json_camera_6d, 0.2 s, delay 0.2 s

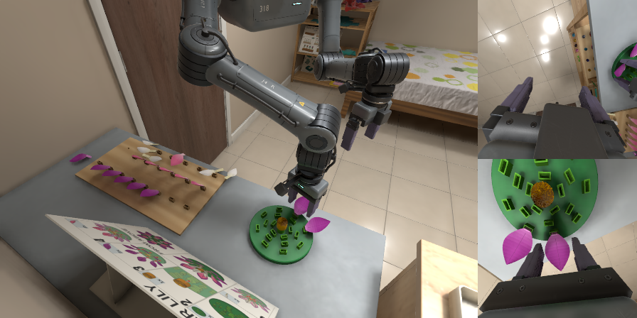R 182 133 684, 5 71 70, -66 -50 56, 56. L 354 -59 694, 2 74 67, -86 35 -37, 94. Base. Camera 1421, -2 -74 -67
{"right": {"position": [0.182, 0.133, 0.684], "rotation": [-0.751, 0.487, -0.445, -0.658, -0.505, 0.558], "gripper": 0.056}, "left": {"position": [0.354, -0.059, 0.694], "rotation": [0.509, 0.572, -0.643, -0.861, 0.354, -0.366], "gripper": 0.094}, "base": [0.000, 0.000, 0.000]}

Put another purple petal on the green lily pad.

{"right": {"position": [0.130, 0.092, 0.654], "rotation": [-0.914, 0.310, -0.261, -0.403, -0.621, 0.673], "gripper": 0.053}, "left": {"position": [0.354, -0.058, 0.694], "rotation": [0.509, 0.572, -0.643, -0.861, 0.354, -0.367], "gripper": 0.094}, "base": [0.000, 0.000, 0.000]}
